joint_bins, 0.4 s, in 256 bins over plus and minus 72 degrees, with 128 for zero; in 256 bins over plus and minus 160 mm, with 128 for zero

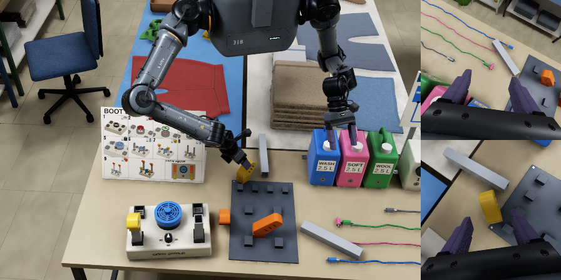R joints 61 40 -114 111 -38 -10 -152, 233 -78 977, -24 43 -87, 87 49 0, 70. L joints -21 20 1 139 -37 -77 -123, 391 251 1156, 62 6 -79, 8 -100 -1, 70. Torso joints 678. Base. Camera 1525 -464 2383, -71 14 -69, 20 98 0

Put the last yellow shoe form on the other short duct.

127 125 128 126 128 128 126 189 128 128 128 128 128 128 128 191 128 128 128 128
